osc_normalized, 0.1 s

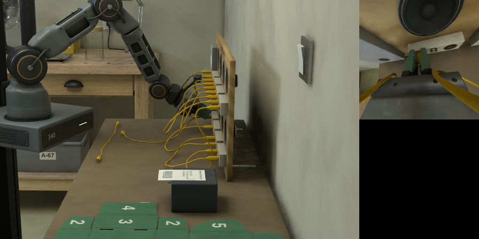R 500 416 72, 76 41 -50, 41 -90 -12, 11. Base. Camera 1282 -1488 568, -41 88 -25, 91 42 1

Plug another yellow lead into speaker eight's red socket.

[-0.009, 0.000, 0.000, -0.002, 0.005, -0.005, 0.51, 0.000, 0.000, 0.000]
